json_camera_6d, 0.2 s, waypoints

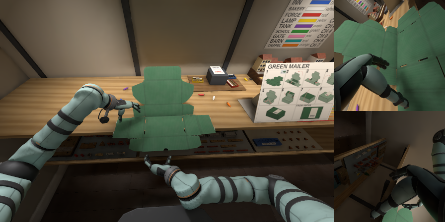R -35 208 528, -3 -25 97, -100 3 -3, 81, tips 13 -10 103, 18 89 104, 3 90 105. L -179 21 578, -2 61 79, -80 47 -37, 81, tips 13 11 103, 18 -89 104, 4 -89 105. Base. Head -3 39. Camera 1363, 1 -69 -73
{"right": {"position": [-0.035, 0.208, 0.528], "rotation": [0.021, 0.967, 0.255, -0.999, 0.029, -0.028], "gripper": 0.081, "thumb": [0.013, -0.010, 0.103], "index": [0.018, 0.089, 0.104], "middle": [0.003, 0.090, 0.105]}, "left": {"position": [-0.179, 0.021, 0.578], "rotation": [0.599, 0.641, -0.480, -0.801, 0.468, -0.374], "gripper": 0.081, "thumb": [0.013, 0.011, 0.103], "index": [0.018, -0.089, 0.104], "middle": [0.004, -0.089, 0.105]}, "base": [0.000, 0.000, 0.000], "head": [-0.052, 0.679]}

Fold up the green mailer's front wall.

{"right": {"position": [-0.036, 0.215, 0.545], "rotation": [0.047, 0.965, 0.258, -0.999, 0.050, -0.005], "gripper": 0.081, "thumb": [0.013, -0.010, 0.104], "index": [0.018, 0.089, 0.105], "middle": [0.004, 0.090, 0.105]}, "left": {"position": [-0.155, 0.023, 0.583], "rotation": [0.473, 0.707, -0.526, -0.881, 0.372, -0.292], "gripper": 0.081, "thumb": [0.013, 0.011, 0.103], "index": [0.018, -0.089, 0.104], "middle": [0.004, -0.090, 0.105]}, "base": [0.000, 0.000, 0.000], "head": [-0.051, 0.679]}
